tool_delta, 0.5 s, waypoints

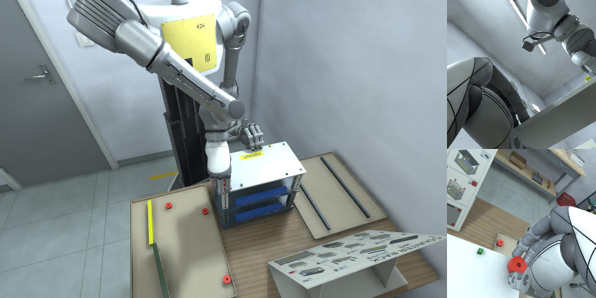R -13 596 438, 0 100 0, 4 0 -100, 17, tips 16 34 133, 25 69 135, 6 66 134, -11 43 68. L 102 600 597, 28 9 -96, -2 100 9, 25, tips 11 -2 133, 22 -42 120, 5 -43 116, -11 -40 117. Base. Camera 871, -2 71 71, 100 2 0

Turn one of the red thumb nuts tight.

R501501500500500561485t501516495i499488496m500493497r500501494 L500502502500500500499t500501500i500501500m500500500r500499496 B500500500
